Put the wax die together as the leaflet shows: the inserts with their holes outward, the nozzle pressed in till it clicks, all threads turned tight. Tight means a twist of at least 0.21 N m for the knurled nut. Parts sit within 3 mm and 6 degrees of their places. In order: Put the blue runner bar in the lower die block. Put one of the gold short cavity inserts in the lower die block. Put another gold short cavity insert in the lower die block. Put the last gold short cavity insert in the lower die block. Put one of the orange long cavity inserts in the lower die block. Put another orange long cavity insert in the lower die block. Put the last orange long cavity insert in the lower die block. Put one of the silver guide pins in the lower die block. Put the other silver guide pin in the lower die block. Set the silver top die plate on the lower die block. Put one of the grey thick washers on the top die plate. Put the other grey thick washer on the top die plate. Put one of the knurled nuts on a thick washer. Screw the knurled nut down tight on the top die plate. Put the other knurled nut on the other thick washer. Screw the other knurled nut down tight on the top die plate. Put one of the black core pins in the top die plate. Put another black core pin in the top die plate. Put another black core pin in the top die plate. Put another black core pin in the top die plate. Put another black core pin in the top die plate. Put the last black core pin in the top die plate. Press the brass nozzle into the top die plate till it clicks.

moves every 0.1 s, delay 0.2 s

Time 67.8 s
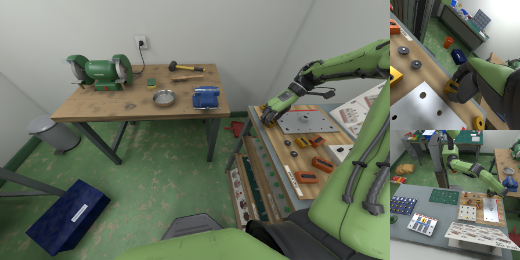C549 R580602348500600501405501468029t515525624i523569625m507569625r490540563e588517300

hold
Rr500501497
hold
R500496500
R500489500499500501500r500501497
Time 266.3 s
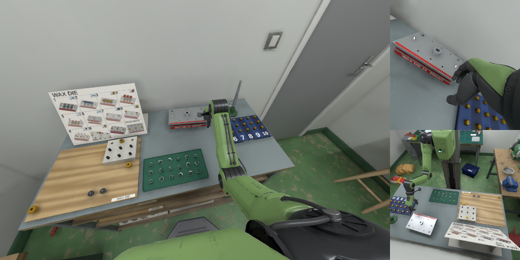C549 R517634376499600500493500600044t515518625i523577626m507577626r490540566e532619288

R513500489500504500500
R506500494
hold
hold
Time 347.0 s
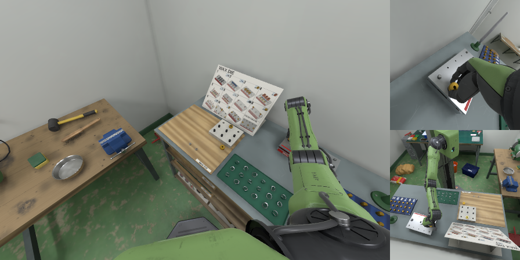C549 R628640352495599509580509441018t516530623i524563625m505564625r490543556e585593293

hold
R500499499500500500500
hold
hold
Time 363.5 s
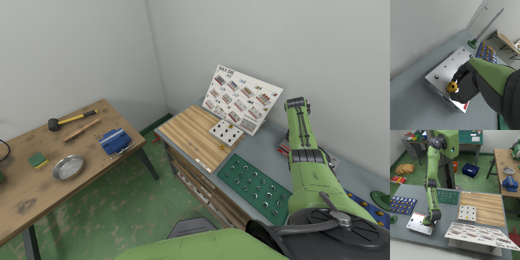C549 R628641352495600508578509438024t511526624i522569625m505561623r490543556e585593294

Rt502496501m501507502r500497507
Rt501500501r500499505
Ri501499500r500500504
hold
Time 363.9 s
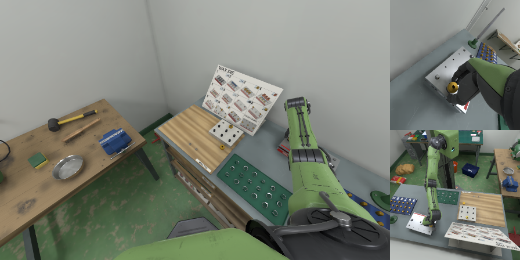C549 R628641352495600508578509438037t515520624i523572626m506572625r490540563e585593294

hold
R500498502500495499500r500500501
R501497504500490499500
R502498503499487499500
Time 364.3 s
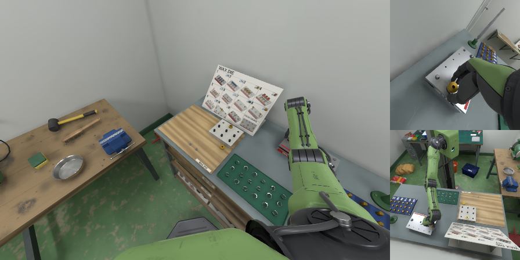C549 R628640352495600508580509440035t515522625i524572626m506572625r490540566e585594293

R501499502498486498500
R499500501498484497500
R499500501497482497500
R499500500497481497500
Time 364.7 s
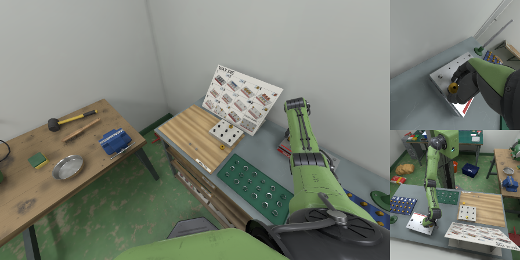C549 R628640353496600505590506457035t515522625i524572626m506572625r490540566e586596290

R499499500497482497500
R499500501497483496500
R499500501497483496500
R498500501497483496500
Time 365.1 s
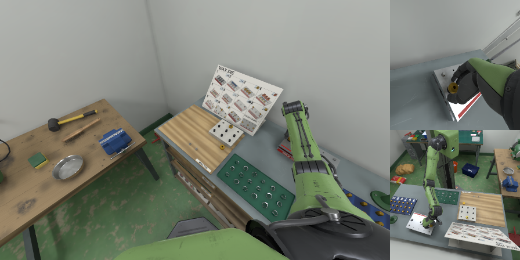C549 R628640353500600500598500481035t515522625i524572626m506572625r490540566e588599284

R498500501497483496500
R499500501497482495500
R499500500496481494500
R498500500496481494500
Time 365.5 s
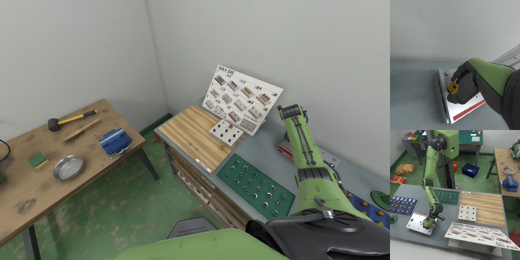C549 R628640353507600496600493506035t515522625i524572626m506572625r490540566e590601279

R498501500497484495500
R498501501499490497500
R499500501
R499500501500499500500
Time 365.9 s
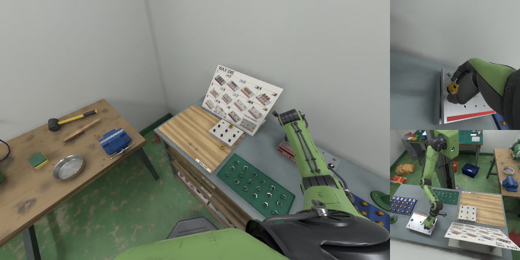C549 R628640353515599494595487528035t515522625i524572626m506572625r490540566e592603274

R500500500
Rt500505500i500495500m500496500
Rt500511500i500489500m500488500
R500499500t500510498i499495499m500495499r500500499
Rt500502500i500496500m500498500r500501500
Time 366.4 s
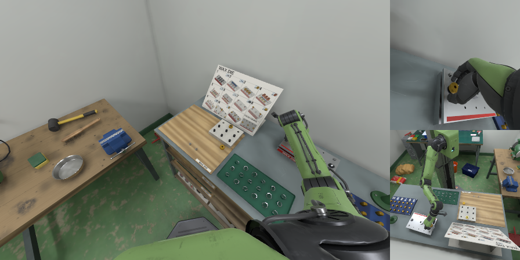C549 R628640353515599494595487529031t516524625i524569626m506570625r490540566e592603274

Rt500508498i499494499m500494498
Rt502522493i498487497m499487496r500500498
Rt504535485i497481493m499481492r500500497
Rt504537483i497481492m499481491
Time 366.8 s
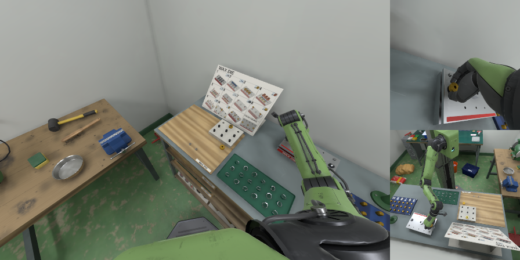C549 R628640353515599494595487529021t515529624i524564626m506566626r490541566e592602274

R500499499500501500500m499481491r500500497
R500499499501505502500r500500497
R501499499502510503500m500480491
R501499499502512504500t505535484i497482493r500500497
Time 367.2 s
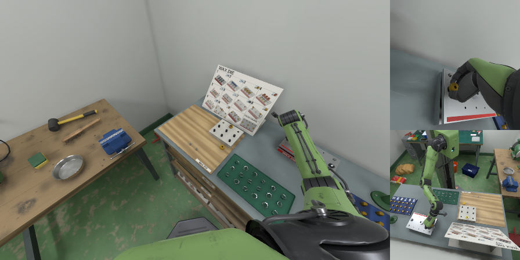C549 R628640353515599494595487528018t515530624i524562625m505565626r490541562e592602274

R501499499502512504500t505534485i497483494m500481492
R501499498502513504500t506532486i498485495m498482492r500501497
R500499498502513504500t507530488i498487495m498484493
R500499498502513503500t508527490i498489496m499485494r500501498
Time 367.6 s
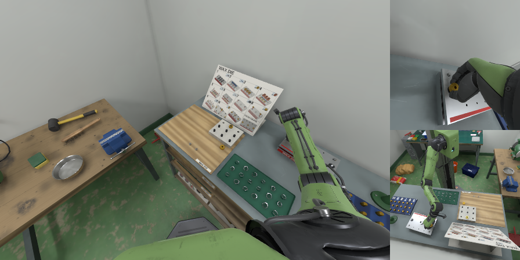C549 R628640353509600495599492513018t512530624i524561625m507565626r490541559e590601278

R500499498503512503500t508525491i497490496r500501498
R500499498502512503500t508523492i497491497m500487495
R501499498502511503500t509522492r500501499
R500498498502511503500t511522492
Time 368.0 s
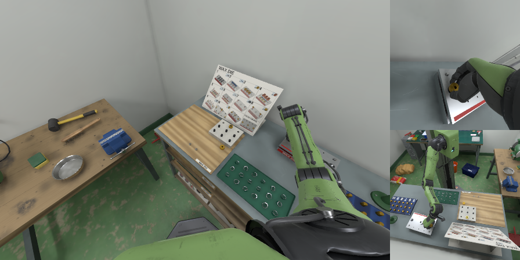C549 R628640353504600498600496495018t511530624i525561625m506565626r490542556e589600282

R500499498502511502500t512524492
R500499497501511503500t512526491i497490497m499485494
R500499497501511503500t513529489i497489496m499484493
R500499497501511502500t514529489
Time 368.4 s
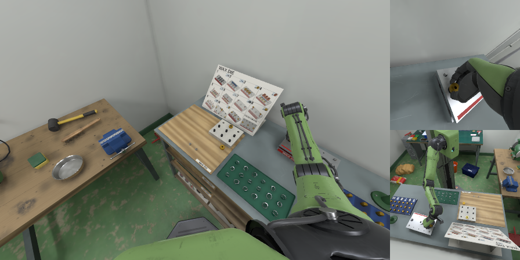C549 R628640353500600501598500482018t510530624i525560625m507566626r490543555e588599284

R500499497502511502500t515528489
R500499497501511502500t516527489
R500499496501510502500
R500499497501510502500t518528489
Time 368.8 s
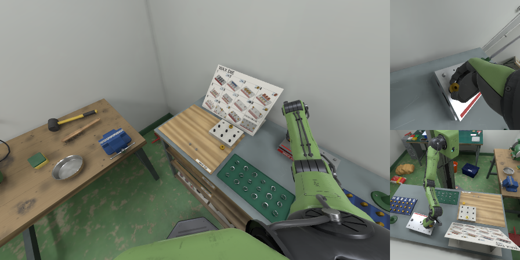C549 R628640353498600503595503469018t509530624i525559625m507566625r490543555e587597287

R500499496501511502500
R499500495501512502500t510528488i496490496m499482492
R498500495500512502500t499521491i497489495m499480491
R496499495500511502500t491512495i498490496m499485494
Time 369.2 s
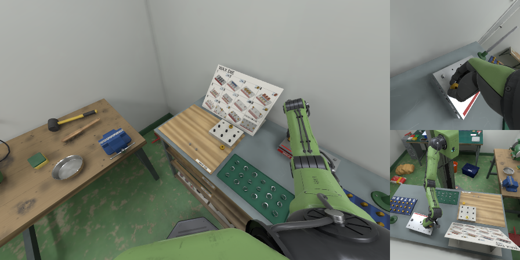C549 R629640353496600506590506457004t527542621i524556624m506565625r490543555e586595289

R494498498501510502500t490506498m499489496
R494499498501510501500t490505499i499492498m499490497
R493499498501510501500t489501501i499495499m500492498
Rt489496502i499497499m500493498
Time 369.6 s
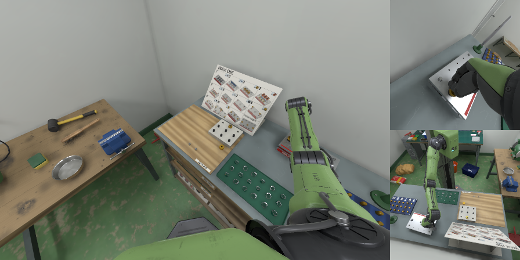C549 R629640353495600508583509444000t528551617i523555623m506560624r490543555e585593293

Rt488493503i499498499m500495498
Rt488490504i500499500m499496499
Rt487489505i500499500m499497499r500500501
R493501499t487487505i500499500r500499502
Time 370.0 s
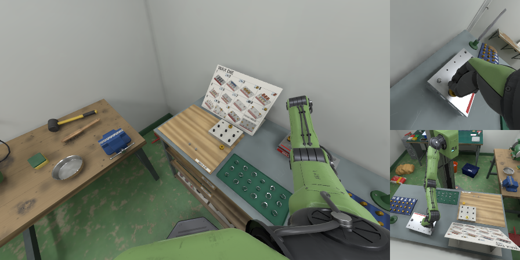C549 R629640353495599510578510439000t528550618i523557625m507561625r490543556e584592294

Rt487486506i500499500m500498500r500499503
R497498499500500500500r500499504
hold
Rt487488505m500497499r500499503
Rt488490504i500498500
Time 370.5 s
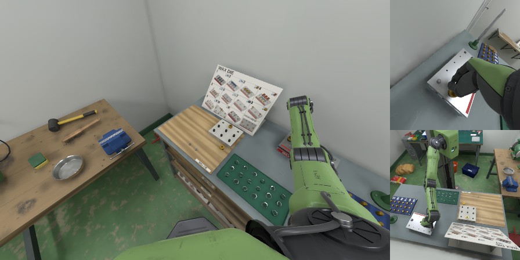C549 R630639353495599510578510438000t527547620i523558625m507560626r490542560e585592294

hold
Rr500500501
R498499500500500500500i500498499
Rt489491503m499496499
hold
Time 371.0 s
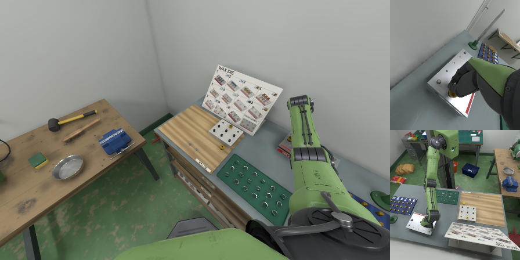C549 R630639353495599510578510438000t526547620i524557626m507560626r490541562e585592294

hold
hold
Rt491491502i500501500m500500499r500500501
Rt491485503i500508501m500507500r500499502
Rt491479503i500514500m500512499r500499504
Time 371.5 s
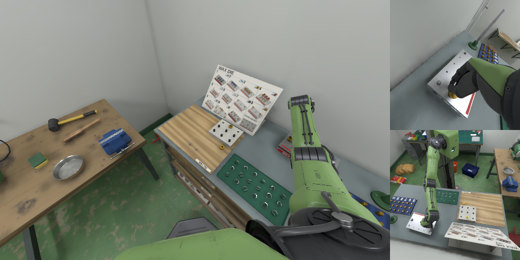C549 R631638353496599511578510438000t524544621i524557625m506559626r490541562e585591294

Rt490479503i500514500m500512500
Rt489479502
Rt487477502
Rt487480501i500501500
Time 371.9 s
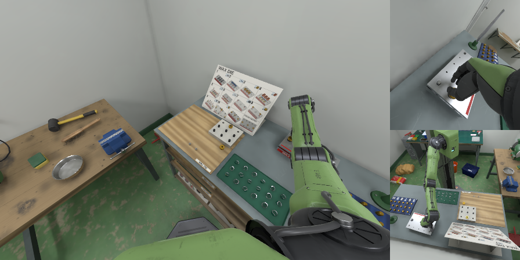C549 R631638353496599511578510438025t522531623i524571625m506571625r490540566e585591294

Rt494492500
Rt502504500
Rt504508500
Rt504508500
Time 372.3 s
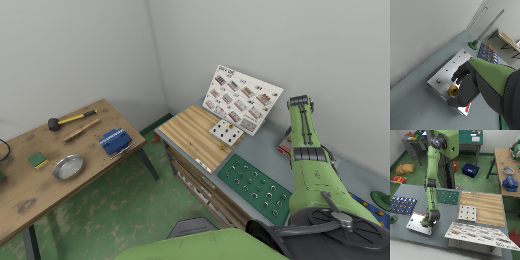C549 R630639353495599510578510438043t510514624i524572625m506572625r490540566e585592294

Rt502504500
hold
R498502499499495500500
R494505499497490500500
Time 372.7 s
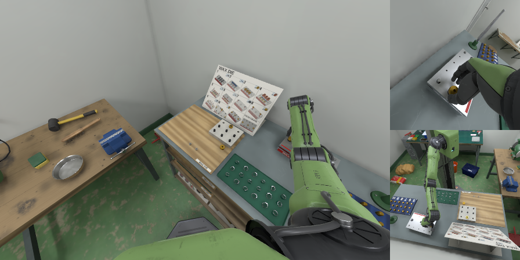C549 R631638353495599510578510438035t514521624i524572625m506572625r490540566e586592294

R493505499497487499500
R496501501498487498500
R499500501498485498500
R499500501497484498500
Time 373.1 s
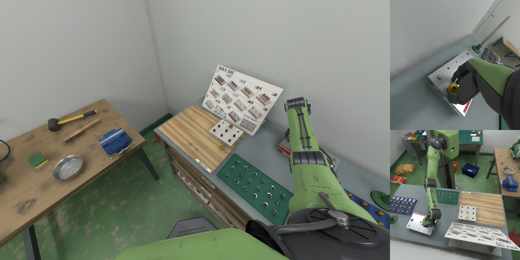C549 R629640352496600506587507451035t514521624i524572625m506572625r490540566e586595291

R499500501497482497500
R499499501497481496500
R499500500497481496500
R499500500497483496500
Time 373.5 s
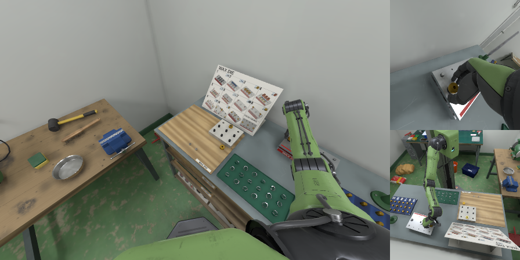C549 R628640352499600501597502474035t514521624i524572625m506572625r490540566e588598286

R499500501497483496500
R498500501497483496500
R498500501497483496500
R499500500497483495500
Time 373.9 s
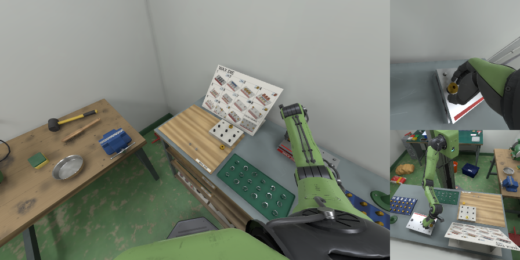C549 R628640353505600497600495498035t514521624i524572625m506572625r490540566e590601281

R499500500498488497500
R499501501499495499500
R499500501
hold
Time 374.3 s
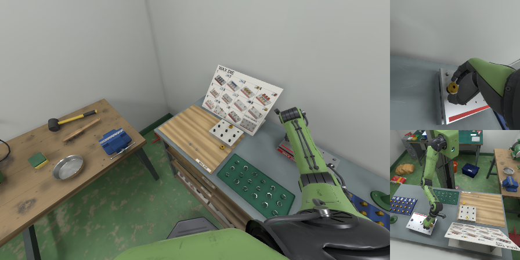C549 R628640353510599495598491515035t514521624i524572625m506572625r490540566e591602277

Rt501502500i500497500m500497500
Rt501510500i500489500m500489500
Rt501504500i500496500m500497500
Rt501513497i499494498m500494498r500500498
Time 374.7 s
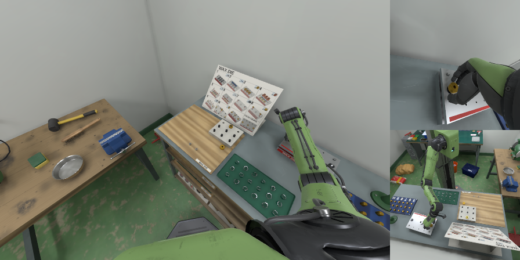C549 R628640353510599495598491515030t515524624i524569626m506569625r490540566e591602277

Rt502523492i498490496m500490495r500500497
Rt504534485i498483494m499484492
Rr500500497
R501499500501503501500t504532486i497482494m500483493r500500497
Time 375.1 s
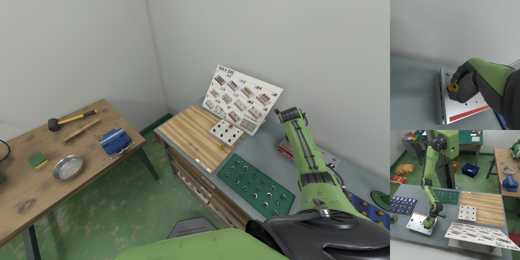C549 R628640352510599495598491515020t515530623i524565625m506565624r490540564e591602277

R501499500502507502500
R501499500502509503500m500484494r500500497
R501499500502510503500t504533485i497483494
R501499499502510503500r500501497
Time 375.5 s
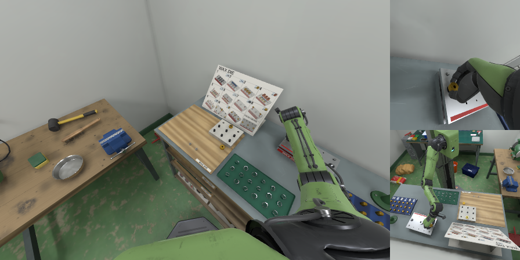C549 R628640353507600496600493507019t514530623i524564625m506564624r490540560e590601279

R501499499502510502500
R501499498502510502500
R501499498502510503500t509533485m500484493r500501498
R501500498501511503500
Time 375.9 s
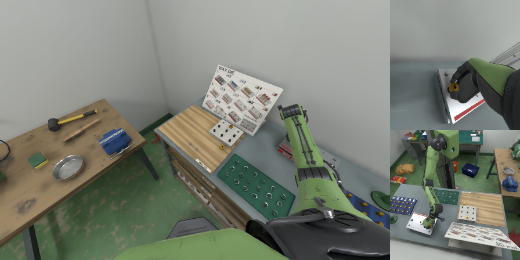C549 R628640353503600498600496494018t511530623i524563624m505564624r490541558e589600281

R500499498501511503500
R500499498502510502500t511534485r500502499
R500499499502510502500
R500499499502510502500
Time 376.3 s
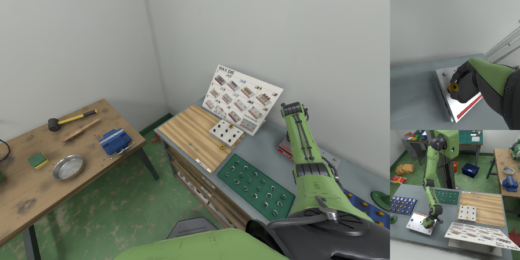C549 R628640352500600500598500480018t510530623i524563624m506564624r490542556e588599284

R500499499501511502500t513534484
R500499499501510502500
R500499499501509502500
R500499499501509502500t515534484
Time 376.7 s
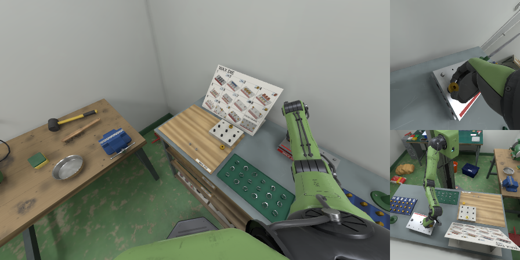C549 R628640352498600503594503467018t509530623i524563624m506563624r490544555e587598287

R500499499502510502500
R500499500502511502500
R500499500502511502500t517535484
R500499500501511502500
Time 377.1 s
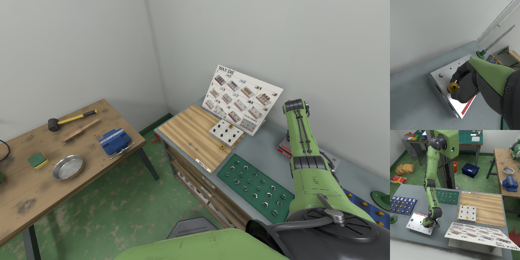C549 R628640352496600505589506456017t508531623i524562624m506564624r490544555e586596290

R500499500501511502500t519535483
R500499500501511502500
R501498501502510501500t520535483m499487494
R501498501501508501500
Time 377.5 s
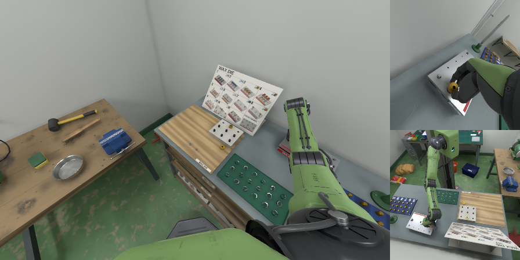C549 R628640352495600507582508444016t508531623i525563624m506562624r490544555e585594293

Rt522535483i496483494
hold
Ri495482493m501490496
hold
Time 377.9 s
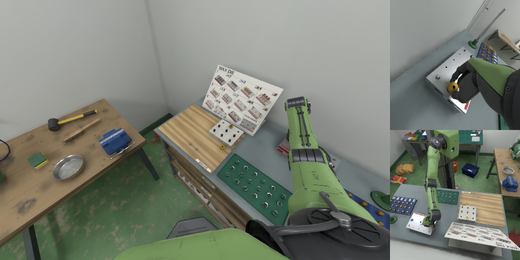C549 R628640352495600508579509439015t508532623i525564625m505560623r490544555e585593294

Rt522533484m501491497
R500500500500500500500
hold
Ri499482493m499496498
hold
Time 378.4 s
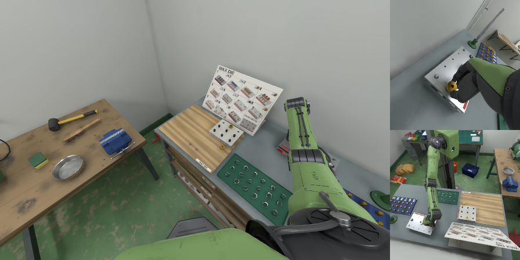C549 R628641352495600508579509439014t512532623i522565625m506557622r490544555e585594294

Rt516531485
Rt509515495i498491497m500499499
Rt499499500i499499500m501501500
Rt500498500i499501500m501502501
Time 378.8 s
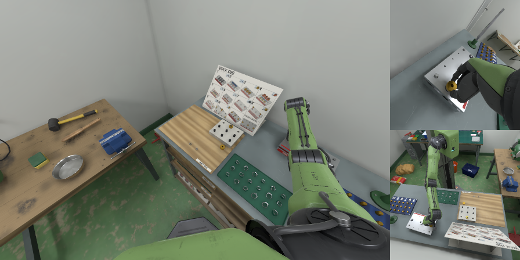C549 R628641352495600507579509439014t513532623i523565625m505556622r490544555e585594294

Rt501497500i499502500m501503501
Rt502497500i499504500m500504500
Rt504492500i500508500m500510501r500499503
Rt505492501i501505501m500512502r500499505
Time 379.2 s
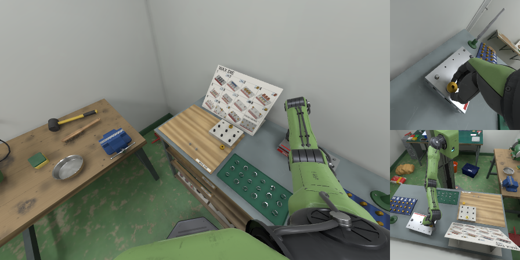C549 R628640352495600508578509439022t510527623i522568625m506560623r490544555e585593294

Rt504494501i501502500m501513502r500499505
Rt502499501i501499500m501505502r500499505
Rm500501501r500499505
Rt500502500r500499504
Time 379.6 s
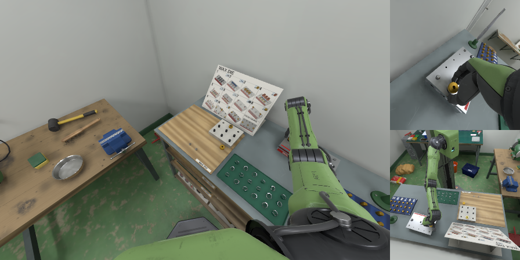C549 R628640352495600508579509439038t515520624i523572625m506574625r490542561e585593294

Rr500499503
Rr500499502
hold
hold
R500494501
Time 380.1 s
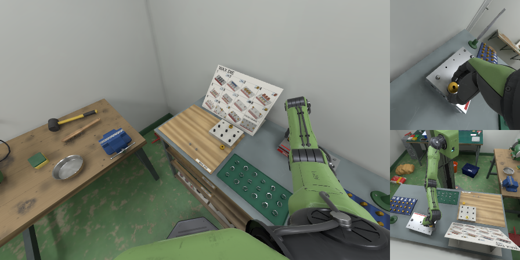C549 R628640352495600508579509439035t515521624i523572625m506572625r490540566e585593294

R500484502500501500500
R497479503500497500500
R491483503499492500500
R484491503498486500500
R479497505498483500500
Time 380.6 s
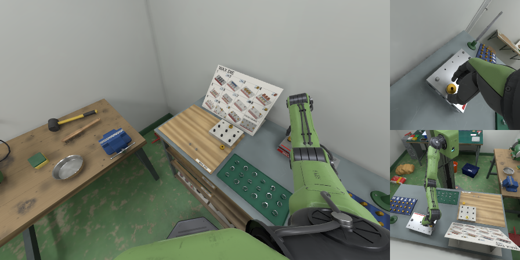C549 R627635353494599508580510441035t515521624i523572625m506572625r490540566e585592294

R477501505498481500500
R476501504498481500500
R475501503498480500500
R475501502498480500500
